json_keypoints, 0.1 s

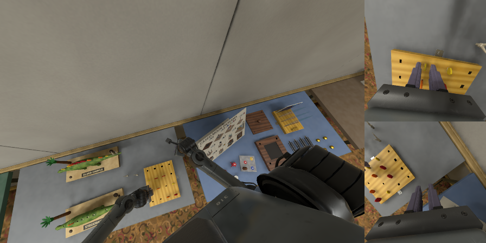R 324 -67 189, 21 21 -96, 71 -70 0, 18. L 210 242 35, 0 0 -100, 95 -30 0, 23. Base. Camera 206 -31 996, 30 -20 -93, -56 -83 0
{"right": {"points": [299.3, -92.4, 303.3, 310.3, -53.4, 188.7, 337.5, -80.4, 188.5]}, "left": {"points": [209.7, 241.3, 154.9, 230.5, 235.0, 35.0, 189.2, 248.1, 34.9]}, "base": [0.0, 0.0, 0.000]}

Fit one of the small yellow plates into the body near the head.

{"right": {"points": [299.0, -92.7, 303.1, 310.1, -53.6, 188.6, 337.3, -80.7, 188.4]}, "left": {"points": [209.6, 241.2, 145.9, 230.5, 235.0, 26.0, 189.2, 248.1, 25.9]}, "base": [0.0, 0.1, 0.000]}
